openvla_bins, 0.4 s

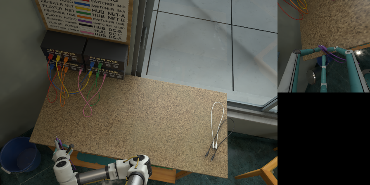R -458 305 1355, -37 -21 91, 30 90 32, 26, tips 0 -19 199, 17 10 199, -17 10 199. Base. Camera 1419, 8 -44 -89

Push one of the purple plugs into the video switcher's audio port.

126 131 138 128 128 128 38 128 128 128 128 128 128 128 128 128 128 128 128
